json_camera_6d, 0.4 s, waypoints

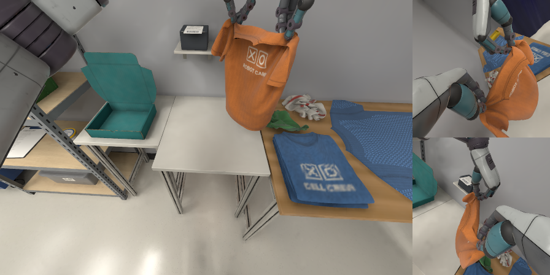R 207 -268 386, 0 74 68, -14 -67 73, 0, tips 22 52 151, 29 71 154, 6 67 152. L 98 -394 499, 0 43 91, -100 7 -3, 0, tips 23 -52 152, 31 -69 155, 6 -64 152. Base. Head 0 48. Camera 585, 0 -67 -74
{"right": {"position": [0.207, -0.268, 0.386], "rotation": [-0.990, 0.095, -0.103, -0.140, -0.671, 0.728], "gripper": 0.000, "thumb": [0.022, 0.052, 0.151], "index": [0.029, 0.071, 0.154], "middle": [0.006, 0.067, 0.152]}, "left": {"position": [0.098, -0.394, 0.499], "rotation": [0.080, 0.902, -0.424, -0.997, 0.073, -0.032], "gripper": 0.000, "thumb": [0.023, -0.052, 0.152], "index": [0.031, -0.069, 0.155], "middle": [0.006, -0.064, 0.152]}, "base": [0.000, 0.000, 0.000], "head": [0.001, 0.839]}

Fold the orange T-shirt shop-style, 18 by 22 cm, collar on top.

{"right": {"position": [0.222, -0.266, 0.383], "rotation": [-0.998, 0.042, -0.045, -0.062, -0.654, 0.754], "gripper": 0.000, "thumb": [0.025, 0.073, 0.142], "index": [0.029, 0.055, 0.148], "middle": [0.006, 0.064, 0.150]}, "left": {"position": [0.147, -0.406, 0.507], "rotation": [-0.080, 0.929, -0.362, -0.997, -0.076, 0.025], "gripper": 0.000, "thumb": [0.025, -0.074, 0.142], "index": [0.029, -0.051, 0.147], "middle": [0.006, -0.061, 0.150]}, "base": [0.000, 0.000, 0.000], "head": [0.000, 0.839]}
